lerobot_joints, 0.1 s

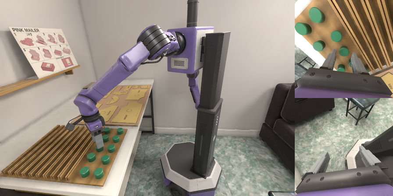R joints 17 6 -5 35 43 -32 -33, -79 -293 466, -65 14 -75, -1 98 19, 94. L joints 69 117 72 90 -61 -63 -121, 183 688 857, 0 0 -100, 97 -26 0, 48. Torso joints 815. Base. Camera -329 927 1286, 58 -70 -41, -79 -62 -7
{"right_j1.pos": 17.5, "right_j2.pos": 5.7, "right_j3.pos": -5.2, "right_j4.pos": 34.9, "right_j5.pos": 42.7, "right_j6.pos": -32.3, "right_j7.pos": -33.1, "right_grip.pos": 100, "left_j1.pos": 69.2, "left_j2.pos": 116.9, "left_j3.pos": 71.7, "left_j4.pos": 89.8, "left_j5.pos": -61.2, "left_j6.pos": -62.6, "left_j7.pos": -120.6, "left_grip.pos": 51, "t1.pos": 815.2, "forward.pos": 0.0, "left.pos": 0.0, "turn_left.pos": 0.0}

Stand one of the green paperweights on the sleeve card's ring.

{"right_j1.pos": 17.5, "right_j2.pos": 5.7, "right_j3.pos": -5.2, "right_j4.pos": 35.0, "right_j5.pos": 42.7, "right_j6.pos": -32.3, "right_j7.pos": -33.1, "right_grip.pos": 100, "left_j1.pos": 70.2, "left_j2.pos": 113.6, "left_j3.pos": 67.1, "left_j4.pos": 86.8, "left_j5.pos": -61.2, "left_j6.pos": -58.3, "left_j7.pos": -122.7, "left_grip.pos": 51, "t1.pos": 815.2, "forward.pos": -0.1, "left.pos": 0.0, "turn_left.pos": 0.0}
